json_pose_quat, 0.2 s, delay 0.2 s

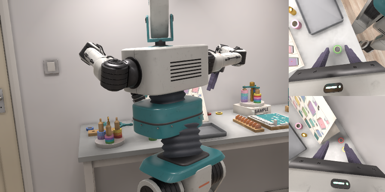R 376 -713 194, 28 13 -95, 36 -93 -2, 65. L 321 -149 63, -23 -25 -94, -73 68 0, 66. Base. Camera -773 776 509, 76 -62 -19, -63 -77 -5
{"right": {"position": [0.376, -0.713, 0.194], "rotation": [0.037, -0.972, -0.178, -0.150], "gripper": 0.065}, "left": {"position": [0.321, -0.149, 0.063], "rotation": [0.160, 0.393, -0.903, 0.068], "gripper": 0.066}, "base": [0.000, 0.000, 0.000]}

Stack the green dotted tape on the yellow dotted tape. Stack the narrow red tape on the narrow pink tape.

{"right": {"position": [0.415, -0.733, 0.104], "rotation": [0.007, -0.984, -0.041, -0.171]}}
